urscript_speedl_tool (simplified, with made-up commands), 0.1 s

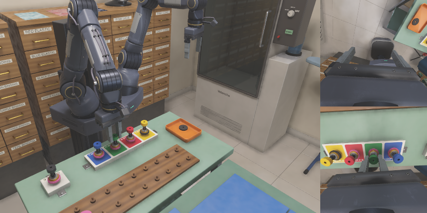R -160 551 720, 0 100 0, -72 0 -70, 27. L 161 364 1141, 0 100 0, -54 0 -84, 110. Base. Camera 624, 1 50 86, 100 -1 0

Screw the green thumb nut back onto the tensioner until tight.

right: speedl(in_tool([0.000, 0.000, 0.000, 0.00, 0.00, 0.00]), a=5)
right: rq_move(163)
left: speedl(in_tool([0.000, 0.000, 0.000, 0.00, 0.00, 0.00]), a=5)
left: rq_move(0)
set_base([0.000, 0.000, 0.00])
